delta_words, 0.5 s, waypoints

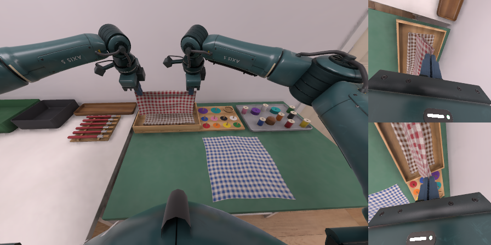R 29 247 479, 0 91 42, -5 -42 91, 2. L -187 245 471, -2 91 41, -4 -41 91, 2. Base. Camera 436, 0 66 75, 100 0 0

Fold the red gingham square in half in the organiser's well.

R down 1 away 53 tipaway 5 close 2 L down 2 away 54 tipaway 6 close 2
